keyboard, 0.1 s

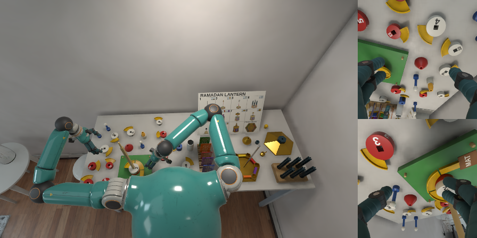R -163 989 419, -38 91 18, -42 0 -91, 76, tips 0 -47 145, 12 46 146, -12 46 147. L -469 931 489, 30 95 8, -27 0 96, 97, tips 0 58 146, 12 -56 147, -12 -56 147. Base. Camera 1112, -1 82 57, 100 1 0

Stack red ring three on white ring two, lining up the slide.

R> d17 f11 w14 e3 j1 L> a6 f11 w4 i1 q9 l1 z4
